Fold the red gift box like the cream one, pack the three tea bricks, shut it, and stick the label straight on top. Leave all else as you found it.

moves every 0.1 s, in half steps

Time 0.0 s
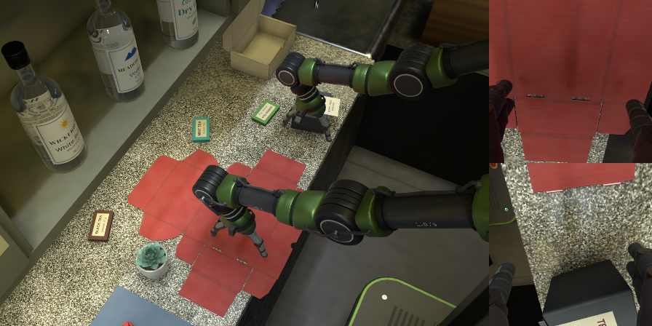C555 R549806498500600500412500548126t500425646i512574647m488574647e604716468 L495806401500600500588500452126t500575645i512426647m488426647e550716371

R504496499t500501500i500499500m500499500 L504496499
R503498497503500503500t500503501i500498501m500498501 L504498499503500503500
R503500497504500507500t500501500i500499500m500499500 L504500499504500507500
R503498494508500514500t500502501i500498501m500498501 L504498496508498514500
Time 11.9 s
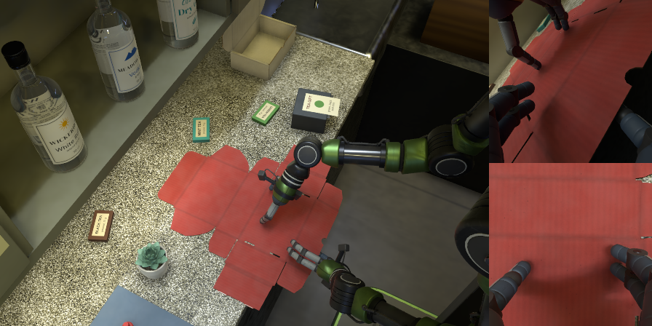C555 R518816436469594516536496593092t500444646i512554646m488554646e623742428 L541821402444537574570569518082t500550646i512451647m488451647e611740307

hold
hold
Rm500502500
hold
R506514500t500497500 L501484499499498496500
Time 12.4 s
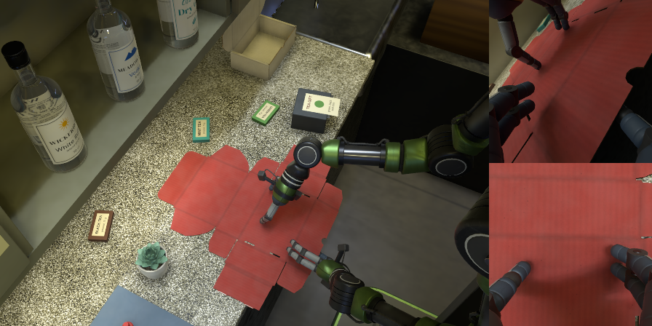C555 R518817436469594516536496593092t500444645i512554646m488554646e623742428 L541821402444537574570569518082t500550646i512451647m488451647e611740307

R506516500m500502501 L502454496498496489500
L500428497498494486500
R506518500 L493418501499494490500
L481420509499494496500
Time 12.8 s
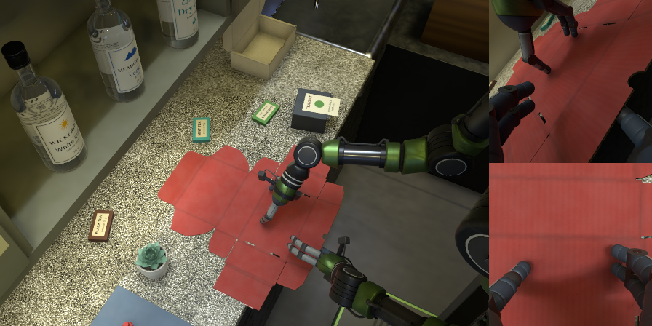C555 R518817436469594516536496593092t500445645i512554646m488554647e623742428 L541811401445542572574564519083t500551645i512451647m488451647e614738304

L467428517500492500500
L451440526500492500500t500498500
Rt500496500 L436454534503492500500
Rt500496501 L428472539503492500500t500494501
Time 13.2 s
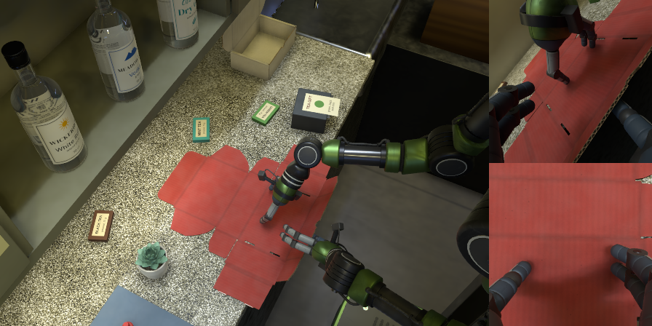C555 R518816436469594516536496593092t500445645i512554646m488555647e623742428 L534800404442543569574564522087t500555645i512451647m488451647e613739306

L426492541t500493501
L439500534501494501500t500492501
L461502522t500491501
L489492500501496499500t500496501i500501500m500501500
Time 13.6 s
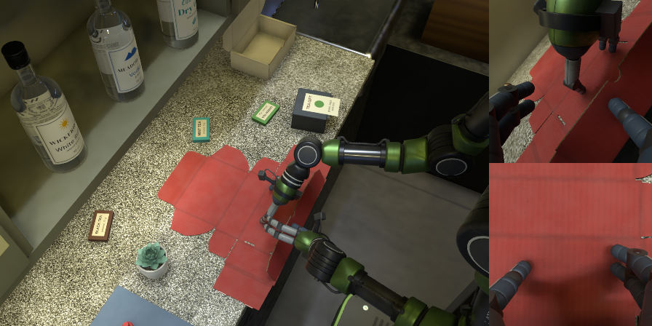C555 R518816436469594516536496593092t500444646i512554646m488554647e623742428 L524799409440543568573564524085t500553645i512451647m488451647e607742313

L515476475503498494500t500492500i500506500m500506500
L516460450508494488500t500486500i500511500m500511500
Rt500497499 L497448432511490476500t500477498i500517499m500517499
L470454432515486470500t500501500i500497500m500497500
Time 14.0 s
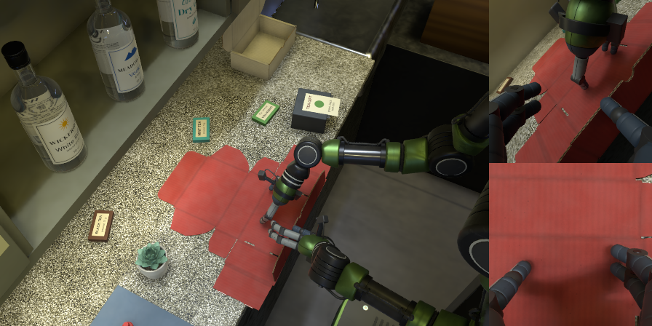C555 R518816436469594516536496593092t500445646i512554646m488554647e623742428 L526793402442545567577557528062t500540645i512461647m488461647e613740311

L448474450517484465500
R509508498m500502500 L436494469519486464500i500491500m500491500
R515490489 L432504479520486463500t500504500
R518480484500490500500t500495500i500502500m500503500 L432504479520488463500
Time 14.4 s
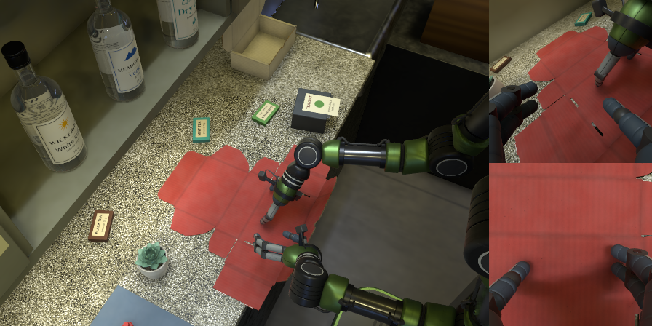C555 R519816435470594516536496593095t500443645i512554646m488556647e624743428 L515790394446550568584535541076t500547646i512454647m488454647e610742320

R515478481501476504500t500498500 L434502476519488464500
R514484479501464507500i500503500 L437500476519488464500t500499500i500501500m500501500
R514492479501458507500t500501500 L437502476519486464500
R511498479501456507500t500499500i500503500m500501500 L437504479519486464500t500498500i500502500m500502500
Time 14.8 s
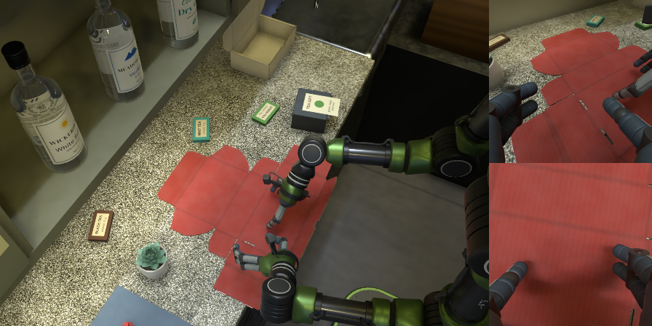C555 R521813432464593510518496598099t500441645i512556646m488557647e627743428 L504791390453553570586509550075t500547646i512454647m488454647e598744326

R509500481501456507500t500499500 L437506482519486464500t500494500i500505500m500505500
R508500482500458506500t500498500i500503500m500502500 L440506485519488464500t500498500i500502500m500502500
R509500483500458506500t500499500i500502500 L444506489519488464500t500501500i500499500m500499500
R509498481501458507500t500498500i500503500m500503500 L451506496516488464500t500501500i500499500m500499500
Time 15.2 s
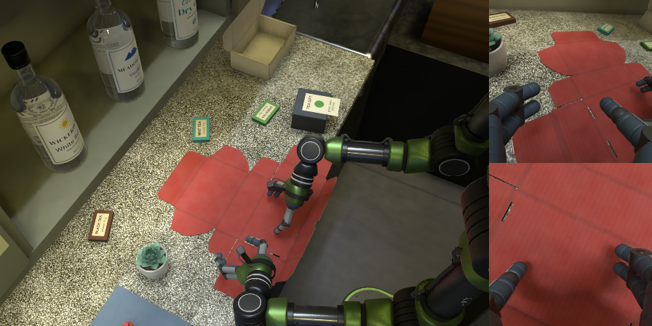C555 R522814428459591500491496600102t500439645i512559647m488559647e626743428 L492792387460555574581483556070t500544646i512457647m488457647e584744328

R509498481501456507500t500498500 L459506505513486464500
R509498481501456507500t500497500i500503500m500503500 L464508511512486462500t500497500i500503500m500503500
R511498482500458506500 L470510517510486461500t500493500i500505500m500505500
R511500482501458504500t500497500i500503500m500503500 L472512523510486461500t500498500i500502500m500502500
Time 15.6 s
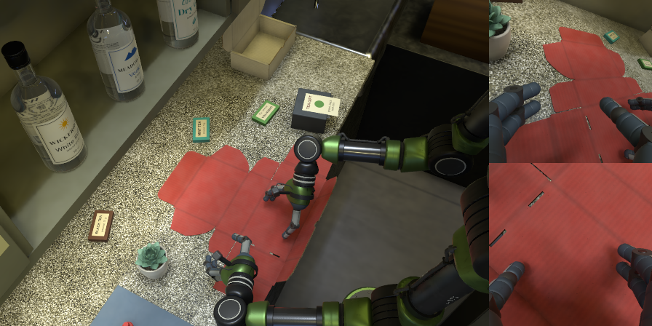C555 R523813424457589489465494593108t500437645i512562647m488562647e624743429 L485794389467557575569460560067t500542646i512458647m488458647e573743329

R509500481503458506500i500502500 L473512524510486461500t500501500
R506498483501466504500t500499500 L475512526512486462500t500502500
R505498490500480503500 L475512526512486462500
L475512526510486461500i500501500m500501500
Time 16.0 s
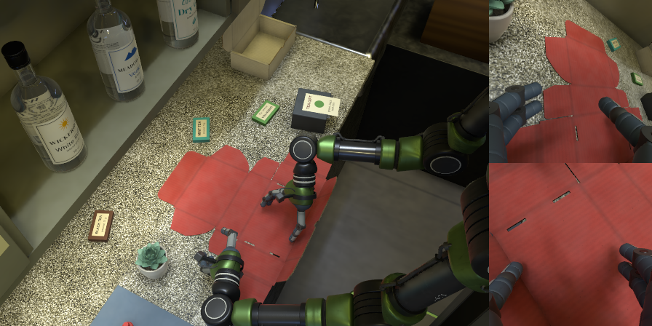C555 R524813421457588481446492584112t500435645i512564647m488564647e621742429 L480796394475559577552441562066t500542646i512459647m488459647e564741330

L473512524510486461500
L473510524510486461500t500498500i500502500m500502500
L473512524509486462500t500493500i500505500m500505500
L481508520507490469500t500498500i500502500m500502500
